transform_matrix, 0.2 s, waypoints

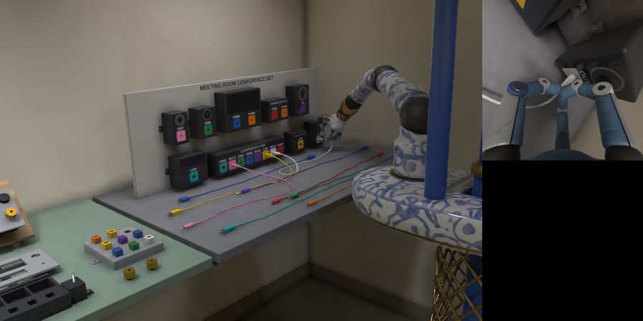R 708 -414 46, 65 -2 -76, 35 -88 33, 0, tips 0 -10 134, 3 2 129, -9 5 134. Base. Camera -557 1262 526, 71 -65 -26, -69 -73 -5
matrix: 0.673 0.353 0.650 0.708 0.482 -0.876 -0.024 -0.414 0.561 0.330 -0.759 0.046; gripper: 0.000; thumb: 0.000 -0.010 0.134; index: 0.003 0.002 0.129; middle: -0.009 0.005 0.134
base: 0.000 0.000 0.000

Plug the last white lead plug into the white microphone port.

matrix: 0.671 0.350 0.654 0.713 0.481 -0.876 -0.026 -0.413 0.564 0.332 -0.756 0.045; gripper: 0.002; thumb: 0.000 0.005 0.122; index: -0.009 -0.005 0.119; middle: 0.010 -0.006 0.117
